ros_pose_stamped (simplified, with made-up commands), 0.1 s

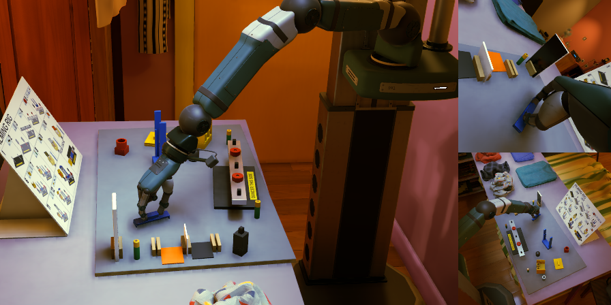R 388 -650 39, -7 -5 -100, 53 -85 0, 12, tips 17 32 124, 14 73 126, 6 44 64. Base. Camera 1711 -646 885, -88 11 -46, 11 99 4
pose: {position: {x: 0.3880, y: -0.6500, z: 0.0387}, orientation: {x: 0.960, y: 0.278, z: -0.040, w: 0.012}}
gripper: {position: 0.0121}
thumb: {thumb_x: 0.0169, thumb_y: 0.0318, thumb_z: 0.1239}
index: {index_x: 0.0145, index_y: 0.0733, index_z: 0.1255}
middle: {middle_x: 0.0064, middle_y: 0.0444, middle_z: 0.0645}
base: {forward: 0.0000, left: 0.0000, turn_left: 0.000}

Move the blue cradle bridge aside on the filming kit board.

pose: {position: {x: 0.3889, y: -0.6489, z: 0.0378}, orientation: {x: 0.936, y: 0.339, z: -0.087, w: 0.033}}
gripper: {position: 0.0000}
thumb: {thumb_x: 0.0149, thumb_y: 0.0388, thumb_z: 0.1219}
index: {index_x: 0.0165, index_y: 0.0653, index_z: 0.1235}
middle: {middle_x: 0.0064, middle_y: 0.0444, middle_z: 0.0635}
